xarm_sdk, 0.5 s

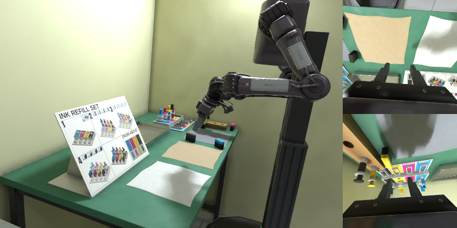R 404 -265 113, 69 -12 -71, 18 98 0, 40. L 319 252 170, 34 -3 -94, 8 100 0, 55. Base. Camera 106 1344 499, 29 -93 -25, -94 -32 9
right.set_servo_cartesian([403.8, -264.7, 112.8, 179.8, 44.8, 169.6])
right.set_gripper_position(311)
left.set_servo_cartesian([319.1, 252.5, 170.4, -179.9, 20.1, 175.2])
left.set_gripper_position(421)
base.move(0.0, 0.0, 0.0)

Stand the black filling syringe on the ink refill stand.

right.set_servo_cartesian([329.6, -290.1, 116.0, 180.4, 45.0, 163.7])
left.set_servo_cartesian([318.5, 252.5, 170.9, -179.9, 20.1, 175.2])
base.move(0.1, 0.0, 0.0)
